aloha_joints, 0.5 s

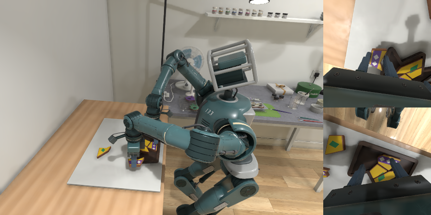R joints 136 -2 -124 96 -40 61 41, 383 46 58, 0 0 -100, -46 89 0, 70. L joints 131 42 -128 101 -63 77 51, 457 223 66, 0 0 -100, 8 -100 0, 36. Torso joints 268. Base. Camera 383 867 695, -4 -87 -49, -100 2 6
[2.281, 0.731, -2.236, 1.771, -1.091, 1.346, 0.892, 0.33, 2.370, -0.033, -2.168, 1.667, -0.697, 1.073, 0.723, 0.64, 0.268, 0.000, 0.000, 0.000]

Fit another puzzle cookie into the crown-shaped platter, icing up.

[2.439, 0.596, -2.339, 1.981, -0.962, 1.182, 2.078, 0.29, 2.266, 0.340, -2.202, 1.692, -0.919, 1.210, -0.139, 0.53, 0.268, 0.000, 0.000, 0.000]
